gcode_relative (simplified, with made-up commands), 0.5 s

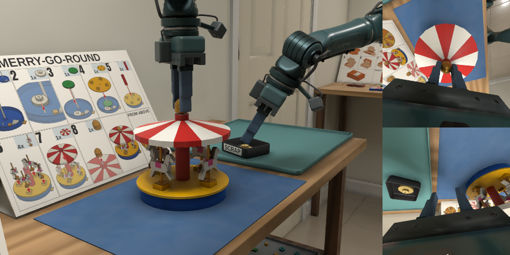R 459 -149 85, 46 17 -87, -34 94 0, 44. L 503 32 174, 0 0 -100, -85 52 0, 25. Base. Camera 56 610 293, 58 -79 -22, -81 -59 -1

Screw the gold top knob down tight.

T2 G91 G1 X-0.8 Y-0.9 Z-2.1 A0.1 B-0.1 C-40.6 S0.0
